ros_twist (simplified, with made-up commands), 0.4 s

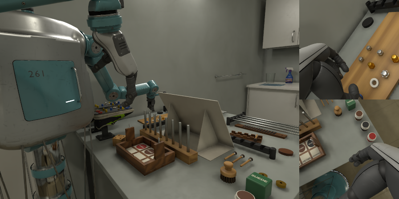R 413 -6 378, -72 23 -66, 69 19 -69, 96, tips 15 -12 123, 21 106 124, 4 106 125. L 58 733 95, 0 0 -100, 74 -68 0, 18, tips 17 -24 106, 17 -70 108, 7 -44 74. Base. Camera 724 -312 416, -54 82 -18, 84 54 -4

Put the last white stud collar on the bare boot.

right_twist: {linear: {x: 0.000, y: 0.000, z: 0.000}, angular: {x: 0.00, y: 0.00, z: 0.00}}
right_gripper: {position: 0.096}
right_thumb: {thumb_x: 0.000, thumb_y: 0.000, thumb_z: 0.000}
right_index: {index_x: 0.000, index_y: 0.000, index_z: 0.000}
right_middle: {middle_x: 0.000, middle_y: 0.000, middle_z: 0.000}
left_twist: {linear: {x: 0.013, y: 0.035, z: -0.128}, angular: {x: 0.01, y: 0.00, z: 0.34}}
left_gripper: {position: 0.018}
left_thumb: {thumb_x: 0.000, thumb_y: 0.000, thumb_z: 0.000}
left_index: {index_x: 0.000, index_y: 0.000, index_z: 0.000}
left_middle: {middle_x: 0.000, middle_y: 0.000, middle_z: 0.000}
cmd_vel: {linear: {x: 0.000, y: 0.000}, angular: {z: 0.000}}
